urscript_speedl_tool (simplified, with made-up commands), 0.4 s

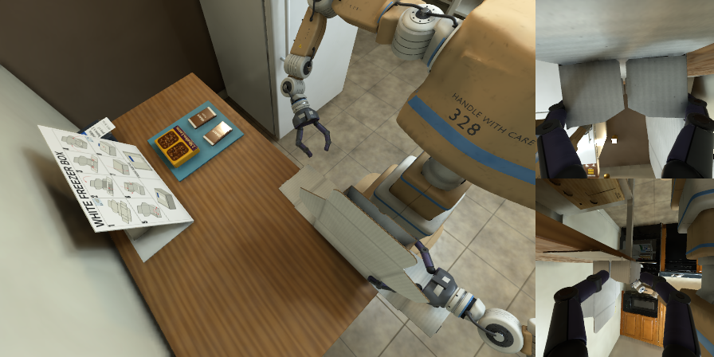R 116 710 465, 33 41 -85, 93 0 36, 45, tips 0 -31 146, 0 31 147. L 274 698 108, -63 38 68, -74 -5 -67, 126, tips 0 84 138, 0 -81 140. Base. Camera 1574, -7 89 45, 100 8 0

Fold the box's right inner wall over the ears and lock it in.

right: speedl(in_tool([0.051, 0.006, 0.028, 0.18, -0.03, 0.08]), a=5)
right: rq_move(163)
right: set_thumb([0.000, 0.000, 0.000])
right: set_index([0.000, 0.000, 0.000])
left: speedl(in_tool([0.001, 0.000, 0.003, 0.00, 0.00, 0.00]), a=5)
left: rq_move(0)
left: set_thumb([0.000, 0.000, 0.000])
left: set_index([0.000, 0.000, 0.000])
set_base([0.000, 0.000, 0.000])
